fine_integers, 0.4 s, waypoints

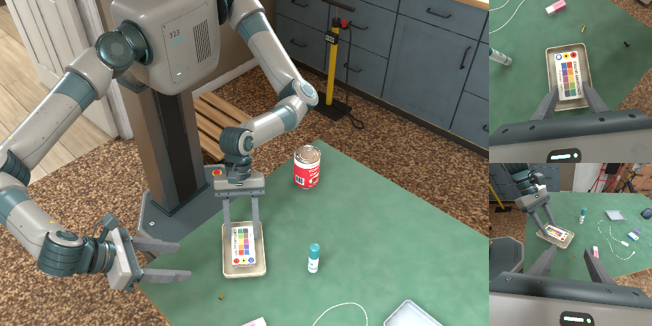R 593 -495 169, 31 72 -62, 92 -39 1, 70. L 570 -273 29, 29 -30 -91, -70 -71 2, 59. Camera 1122 -782 1019, -51 50 -70, 73 68 -6
59310,-49488,16932,-20565,-13597,-10021,7041,57009,-27308,2910,26918,-11008,5787,5936

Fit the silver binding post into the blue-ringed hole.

59296,-49493,16934,-20569,-13595,-10021,7041,57026,-27358,1847,26873,-10982,5848,4933
